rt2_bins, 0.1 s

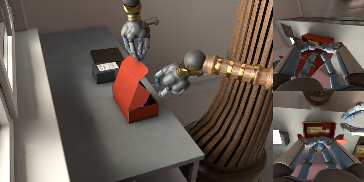R 611 6 1063, -10 5 -99, 65 76 -3, 0, tips 0 -11 179, 10 -1 181, 2 9 179, -9 1 180. L 535 149 957, 12 -61 -79, -67 53 -52, 29, tips 0 23 179, 26 0 179, 0 -25 179, -25 0 179. Base. Camera 1021 1135 1675, -28 -78 -56, -94 33 0

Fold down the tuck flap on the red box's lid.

0 128 128 128 128 128 128 255 128 128 128 128 128 128 128 128 128 128 128 128 131 113 121 123 128 128 229 128 129 128 128 128 128 128 128 128 128 128 128 128 128 128
